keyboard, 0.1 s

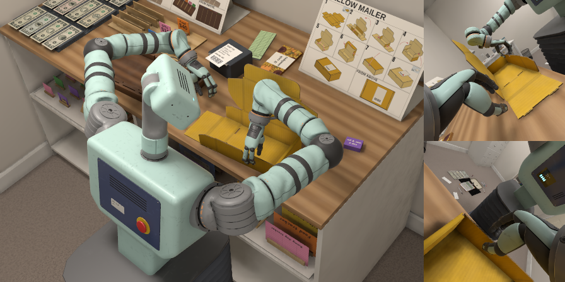R 25 1359 1214, 3 100 3, -58 5 -81, 25, tips 13 21 104, 18 58 106, 3 59 105. L -127 1345 1498, 16 92 -35, -74 35 58, 35, tips 13 -16 105, 17 -63 105, 4 -63 105. Base. Camera 2230, -6 72 69, 100 8 0

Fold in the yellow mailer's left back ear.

R> d1 f12 x4 L> x1
